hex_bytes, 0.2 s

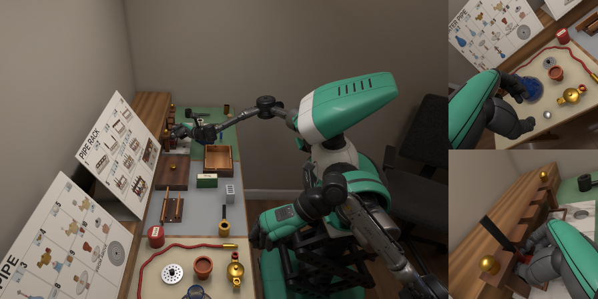R -222 785 1161, -88 44 -15, -16 2 99, 4, tips 15 32 124, 16 58 125, 7 45 63, -10 43 56, -22 42 51. L 140 604 451, 0 100 0, 100 0 5, 31, tips 15 -24 124, 23 -70 125, 6 -70 125, -10 -41 66, -21 -39 59. Base. Camera 867, 3 59 81, 100 -5 0

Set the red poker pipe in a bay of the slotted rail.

7EA80581B812800824FFF800800800800800800800800800800800800800800800800800800800800800AE2800800800800800800800800800800800800800800800800800800
